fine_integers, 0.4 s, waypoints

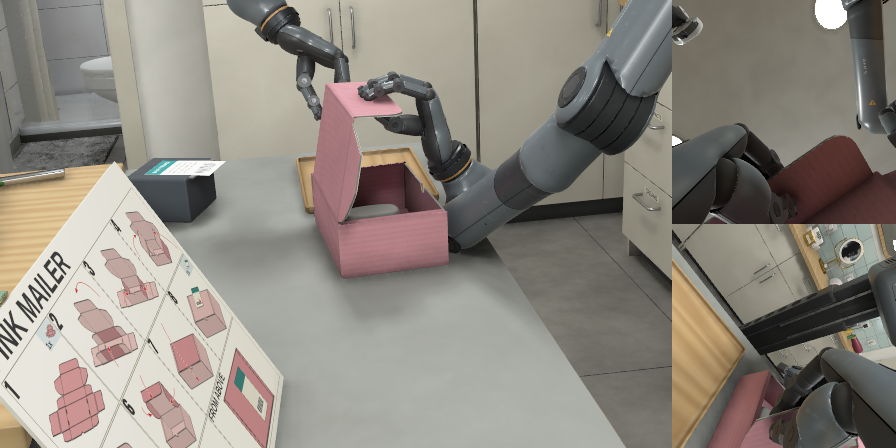R 561 -167 949, 3 43 -90, -100 7 0, 0, tips 17 39 122, 24 52 123, 6 53 125, -13 55 121. L 498 -25 998, 95 7 31, 31 3 -95, 0, tips 17 -40 122, 24 -53 124, 6 -53 125, -13 -53 121. Base. Camera 557 1354 1321, 0 -94 -35, -100 3 -7
56103,-16653,94861,-18972,20324,4260,0,1704,3903,12242,2394,5190,12342,560,5318,12508,-1333,5544,12094,49842,-2467,99821,-9948,9335,-12745,0,1653,-3991,12231,2405,-5318,12397,560,-5309,12458,-1314,-5348,12143,0,0,0

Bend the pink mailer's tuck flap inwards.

56470,-16604,94836,-19035,20478,4413,64,2226,6660,10868,2289,3731,11617,560,4116,11872,-1322,4933,11893,50211,-2478,100145,-10845,10045,-12412,47,2191,-6711,10902,2217,-3565,11439,560,-4163,11864,-1303,-4624,11823,19,0,-16
